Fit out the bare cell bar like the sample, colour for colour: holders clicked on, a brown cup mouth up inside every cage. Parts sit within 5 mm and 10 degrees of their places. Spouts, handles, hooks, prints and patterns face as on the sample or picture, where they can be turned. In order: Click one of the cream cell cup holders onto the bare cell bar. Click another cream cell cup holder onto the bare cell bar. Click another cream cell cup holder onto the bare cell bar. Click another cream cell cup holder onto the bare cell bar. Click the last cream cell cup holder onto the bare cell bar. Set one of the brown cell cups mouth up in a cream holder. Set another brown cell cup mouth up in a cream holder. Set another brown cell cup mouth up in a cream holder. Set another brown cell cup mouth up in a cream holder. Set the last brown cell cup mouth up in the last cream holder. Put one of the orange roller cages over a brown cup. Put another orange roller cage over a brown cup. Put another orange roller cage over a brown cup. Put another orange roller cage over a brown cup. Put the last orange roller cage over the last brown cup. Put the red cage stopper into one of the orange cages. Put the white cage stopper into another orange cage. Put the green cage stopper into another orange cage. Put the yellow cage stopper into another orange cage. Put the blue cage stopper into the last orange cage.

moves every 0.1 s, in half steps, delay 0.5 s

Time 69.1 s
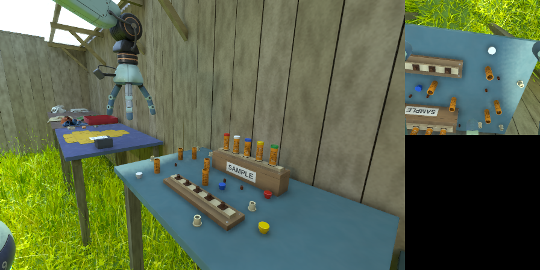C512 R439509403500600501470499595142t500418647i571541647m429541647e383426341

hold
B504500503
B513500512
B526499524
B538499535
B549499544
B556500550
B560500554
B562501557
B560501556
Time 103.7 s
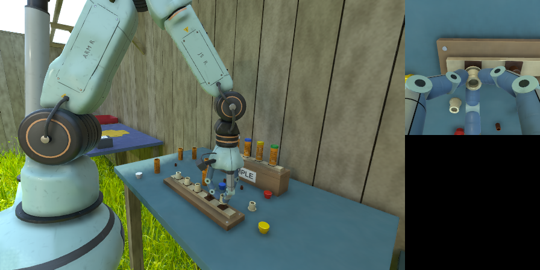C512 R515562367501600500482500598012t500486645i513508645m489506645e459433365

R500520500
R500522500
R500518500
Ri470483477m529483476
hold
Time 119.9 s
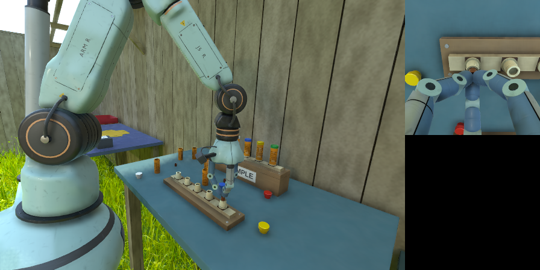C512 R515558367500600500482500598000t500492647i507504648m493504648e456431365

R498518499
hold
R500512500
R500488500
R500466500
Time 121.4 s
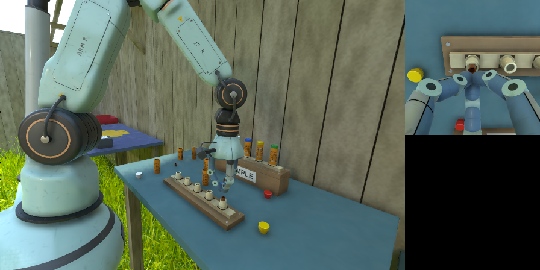C512 R515555367500600500481500598000t500493647i507504647m494504648e454430364

R515528605501476498500
R510530604501478498500t500499500
R504532600503478500500
R498534590503480500500
R497534565502484501500
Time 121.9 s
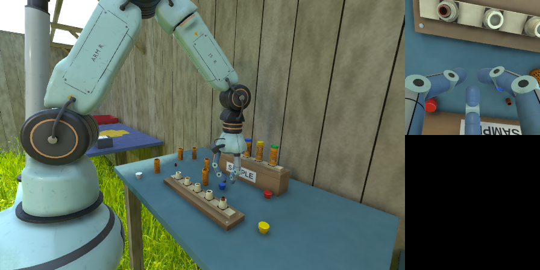C512 R522558389500600499464501593018t500482647i514508646m486508646e461435371

R497530538502490501500
R498518516501494498500
R499506504501498498500
hold
hold
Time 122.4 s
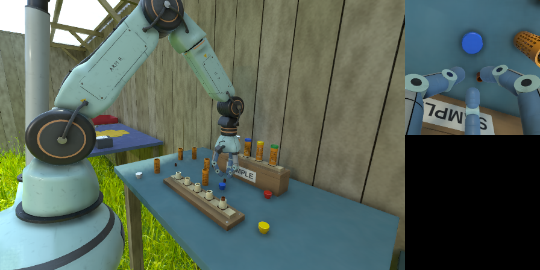C512 R523566416500600499446501584022t500481647i516510647m484510646e468443384

R500512500t500505500i496497500m504498500
R500522500
R500520500t500505500i495497500m504497500
R500514500t500505500i495498500m504497500
Rt500505500i495498500m504497500
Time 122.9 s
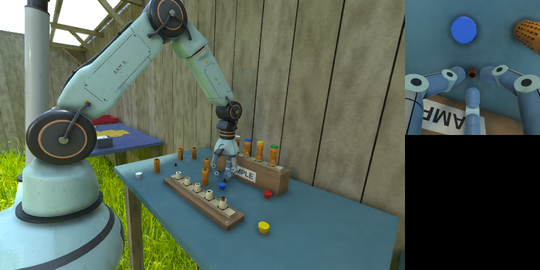C512 R523570419500600500443500582022t500481647i516510647m484510646e470446388

R500502500t500505500i495497500m505498500
Rt500502499i498498499m502499499
Rt500505497i493496496m506497496
hold
hold
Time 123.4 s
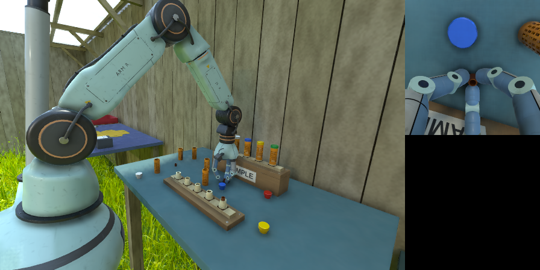C512 R523574419500600500443500582009t500488647i511506647m488506647e472448389

Rt500504498i494497496
hold
R500496497
R498480489500504500500
R498462476500510500500
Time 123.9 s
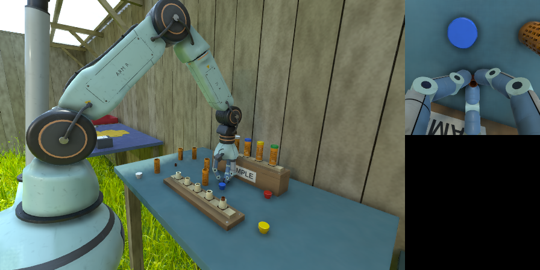C512 R523574419500600500443500582006t500490647i510506647m490506646e472448389

R493452448500518500500
R485450422500522500500
R476454411500524500500
R469462408499524502500
R461468407499524502500
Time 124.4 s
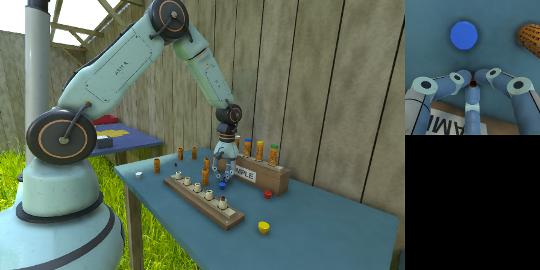C512 R523571418500600500445500583006t500490647i510506646m490506646e471447388

R453474411499524502500
R452486423497522500500
R456500438497518500500
R470514460499512502500
R482522477499508502500
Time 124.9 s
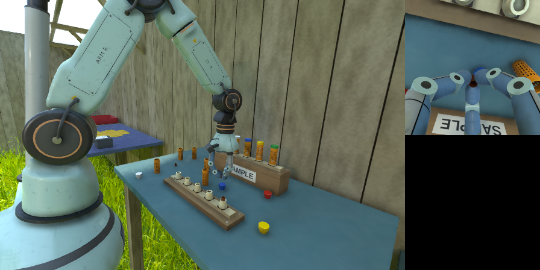C512 R517559395500600501464500593006t500490647i510506646m490506646e461436375

R493516490
R497506498500502500500
hold
hold
R503504500
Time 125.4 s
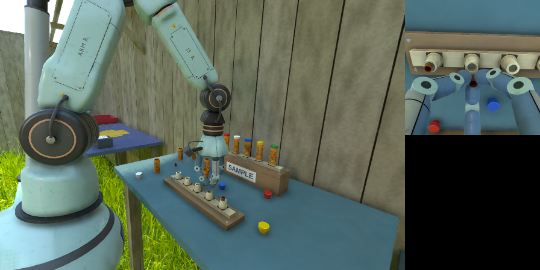C512 R506558379500600500480500598006t500490647i510506646m490506646e451430367

R501508498
R500510500
R500508500
R500506500
R500504500
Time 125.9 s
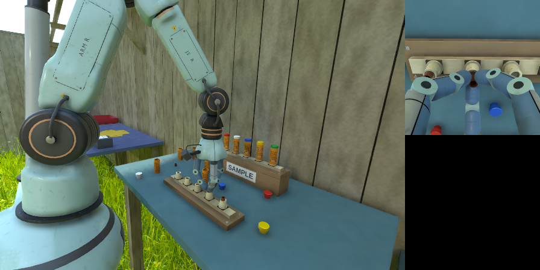C512 R505560378500600500481500598006t500490647i510506646m490506646e452430367

R500504500
R500506500
R500504500
R500502500
hold
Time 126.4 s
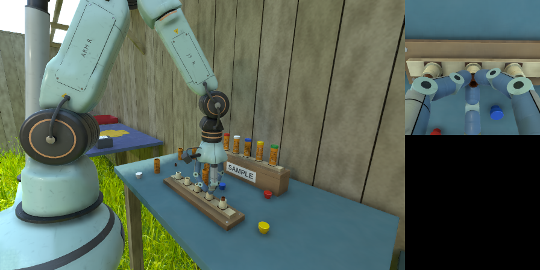C512 R505562378500600500481500598006t500490646i510506646m490506646e453431368

hold
Rt500502499i497499499m503499499
R500500500t500501500i499500500m501500500
Rt500498500i502501500m498501500
R500496500t500496500i504502500m496502500
R500484500t500492500i506503500m494504500
R500474503t500493500m495503500
R500480503m497502500
Rt500499500
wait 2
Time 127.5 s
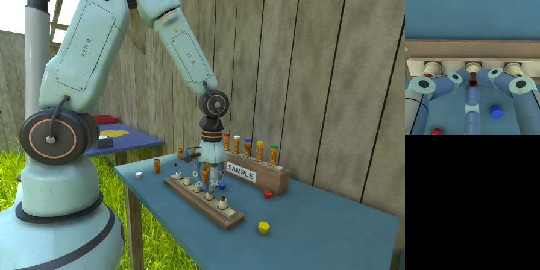C512 R505561378500600500481500598012t500487647i512507646m487507646e453431368

Rt500505500i495497500m504498500
hold
Rt500505500
Rt500505500i495497500m504498500
Rt500505500i495497500m504498500
Rt500505500i495497500m504498500
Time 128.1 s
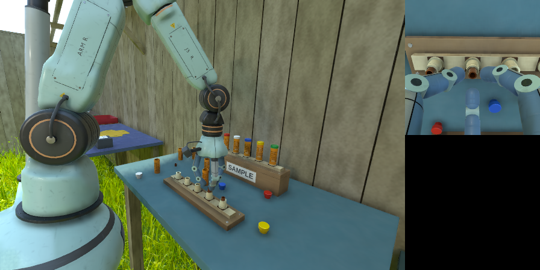C512 R505558378500600500481500598022t500481647i517510647m483510646e450429367

Rt500505500i495497500m504497500
Rt500505500i495497500m504497500
R500502500m504497500
R500506500t500504499m505497500
R500512500t500505498i494496497m504498498
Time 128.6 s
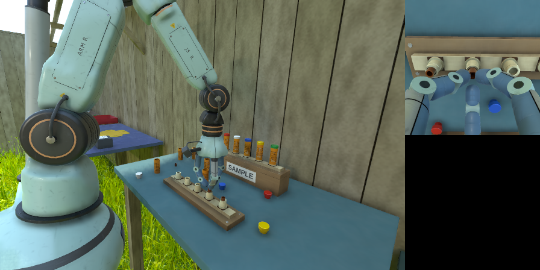C512 R505558378500600500481500598008t500489647i510506647m489507646e450429367

R500516500t500506497i493496496m505497497
R500518500
R501520498t500506497i492494495m505497497
Rt500505498i492494496
R503516500
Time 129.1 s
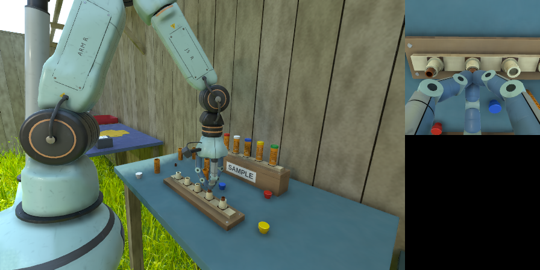C512 R505558378500600500481500598000t500493648i507504649m492504648e451430367

R503502500
R503474500
R503464500
R500476500i493495496
Rm504498498
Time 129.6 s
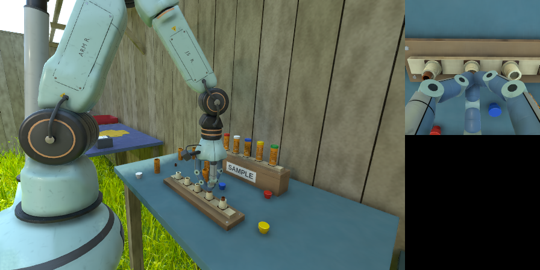C512 R505560378500600500481500598000t500495647i506505648m493504647e452430368

hold
hold
Ri494495496
Rt500504498
R497506500t500500498i498498497m501500498
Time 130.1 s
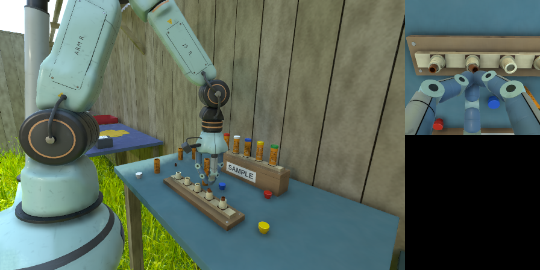C512 R505555378500600500481500598000t500494648i506505649m493504647e448429366

R497512500t500492499i506502498m495503499
R499512502t500488499i510504499m491505500
R498512503t500489500i510505500
R497510500
R497506500i503502500
Rm499501500
R500502500
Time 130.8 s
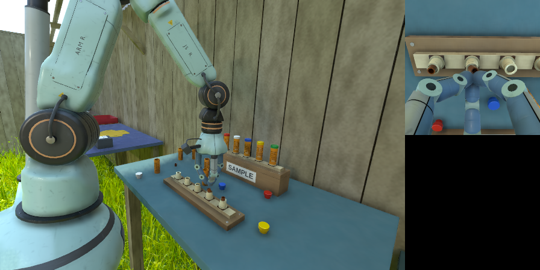C512 R505556378500600500481500598001t500492647i507505647m492504646e449429367

hold
hold
R500508500t500505500i495497500m505497500
R500518500
R500518500t500505500
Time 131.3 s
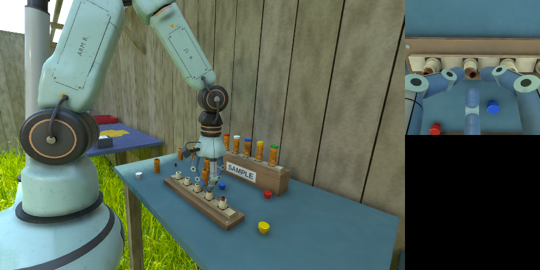C512 R505558379500600500481500598022t500481647i516509647m484509647e450429367

R500512500t500505500i495497500m505497500
Rt500505500i495497500m505497500
R500502500t500503500i495497500m505497500
Rt500503499i496498498m504498498
Rt500505497i494496495m507496495
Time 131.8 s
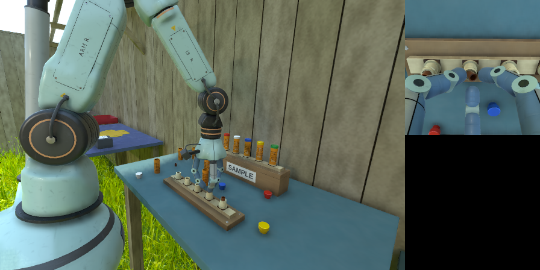C512 R505560378500600500481500598015t500484647i513508647m486508647e452430368

hold
Rm506497496
Ri494497497
hold
hold
R501502498
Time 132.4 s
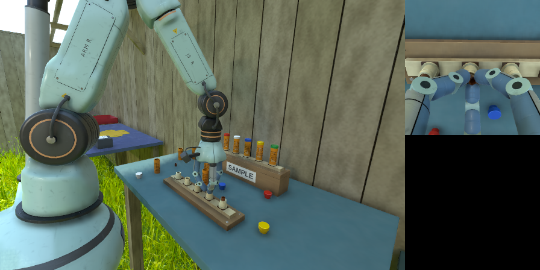C512 R505562379500600500481500598007t500488647i510506647m490506647e453431368

R504502498
R504502498
hold
R504504498t500503498m504495497
hold
hold
R501502498
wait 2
R501500498t500501500i496498498m502497499
Rt500500501i499500500m501500500
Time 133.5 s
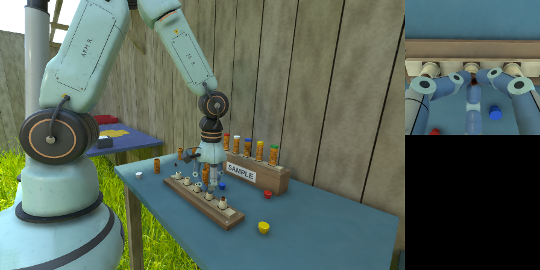C512 R505562378500600500481500598007t500489646i511507647m491507646e454431368

R503500500t500498500i502501500m498501500
R503496500t500496500i504502500m496502500
R501484498t500493500i506503500m494503500
R501474498i505502499
R500480500i502501499
Rm498500500
R500500500t500499500
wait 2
R506500499
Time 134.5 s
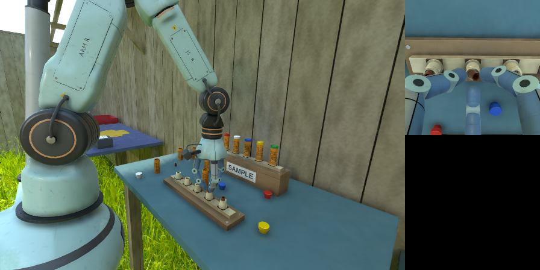C512 R505559378500600500481500598019t500483646i516510647m486509646e451430367

R512502497
R515506496
R515510496
R510512497
R504514498
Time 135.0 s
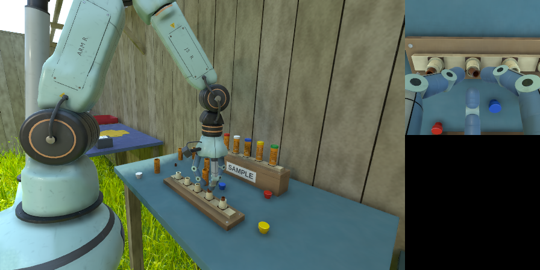C512 R505558378500600500481500598022t500481646i517510646m484509646e450429367

R501512498
R505512496i500498501
R508512496i501498502
R508514496
R509516494
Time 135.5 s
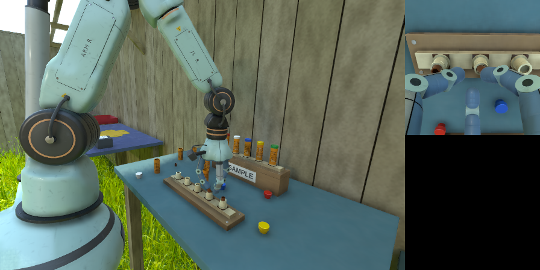C512 R509560377500600500481500598022t500481646i516511646m484509646e454431368

R509518494i500496502
Ri500494503
R504518498i499493503
R504514498i499492503
R504508498i499492502
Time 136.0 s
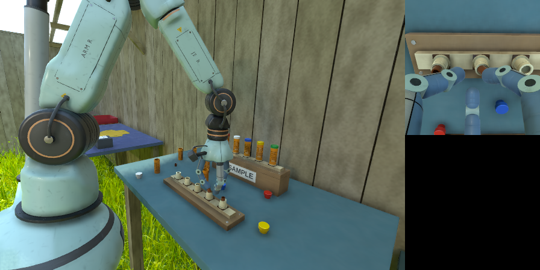C512 R509560377499600501481499598023t500481646i517512645m484509646e455431368

R504502498
R502498497i499491500
R493494500i498491499
R485494504i498490498
R481494506i498495498
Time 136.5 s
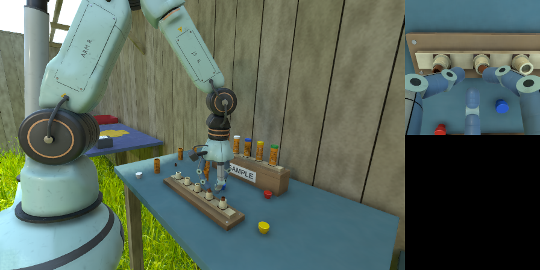C512 R509560377499600501481498598023t500481646i517513647m484509646e455431367

R481496506i500503499
R489498505i500506499
hold
hold
hold
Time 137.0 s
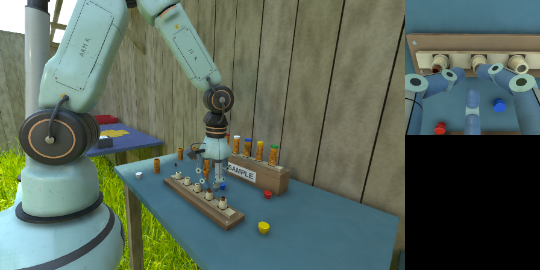C512 R507558377500600500482500598020t500481646i516504648m484509646e452430367

R492506501493500485500
R488514503487500473500
R488514506488500469500
R494514505491500471500
R498512503494500478500
